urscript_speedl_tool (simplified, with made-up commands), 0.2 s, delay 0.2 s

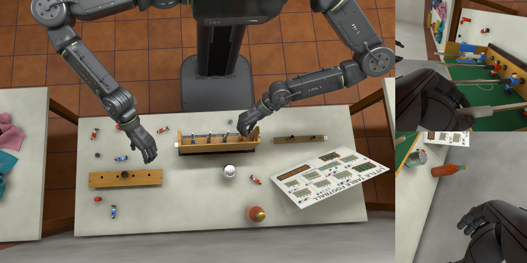R -186 959 138, -26 82 -51, 89 -1 -46, 51, tips 12 8 104, 18 71 105, 3 71 105, -10 71 103, -23 73 92. L 178 1086 238, 1 81 -59, 100 1 4, 7, tips 14 -28 104, 18 -49 105, 3 -46 105, -11 -42 102, -24 -43 92. Base. Camera 1946, 0 98 21, 100 0 0

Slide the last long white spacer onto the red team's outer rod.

right: speedl(in_tool([0.000, 0.000, 0.000, 0.00, 0.00, 0.00]), a=5)
right: rq_move(94)
right: set_thumb([0.000, 0.000, 0.000])
right: set_index([0.000, 0.000, 0.000])
right: set_middle([0.000, 0.000, 0.000])
right: set_ring([0.000, 0.000, 0.000])
right: set_little([0.000, 0.000, 0.000])
left: speedl(in_tool([0.127, -0.002, 0.107, 0.04, -0.09, -0.01]), a=5)
left: rq_move(255)
left: set_thumb([0.000, 0.000, 0.000])
left: set_index([0.000, 0.000, 0.000])
left: set_middle([0.004, 0.006, -0.002])
left: set_ring([0.000, 0.000, 0.000])
left: set_little([0.000, 0.000, 0.000])
set_base([0.000, 0.000, 0.00])
